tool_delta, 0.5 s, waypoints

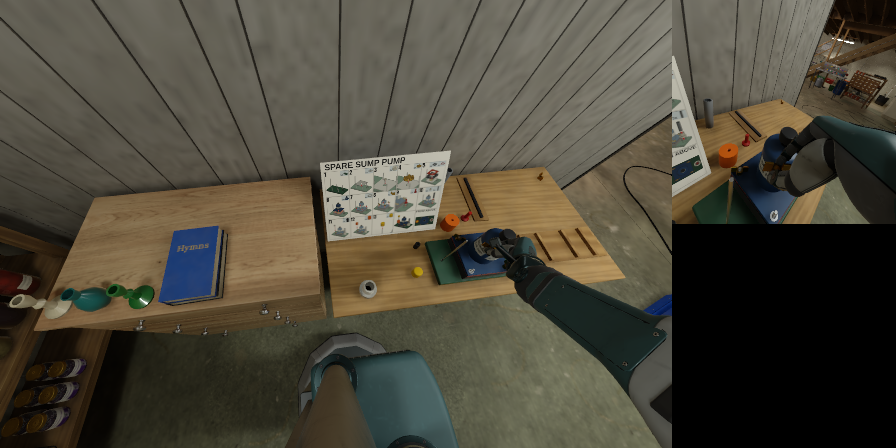R 430 578 233, -14 91 39, 89 -6 45, 4, tips 16 33 124, 16 58 125, 6 45 63. Base. Head 83 62. Camera 1635, 0 88 47, 100 0 0

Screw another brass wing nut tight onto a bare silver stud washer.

R439493564498500505496t500507498i501493498m500500500 B500500500
